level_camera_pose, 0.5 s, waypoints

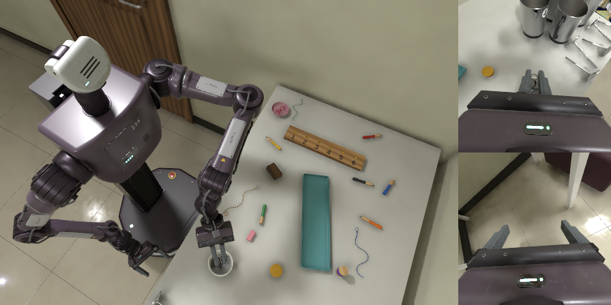R -359 1420 178, 56 73 -38, -76 29 -58, 110. L -52 1000 139, 15 70 -70, -98 0 -20, 14. Base. Camera 1954, -2 89 46, 100 2 0
R410855294556573462424529442110 L487750285515570430402500480014 B500500500

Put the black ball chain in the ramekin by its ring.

L486776286513576436402500480013
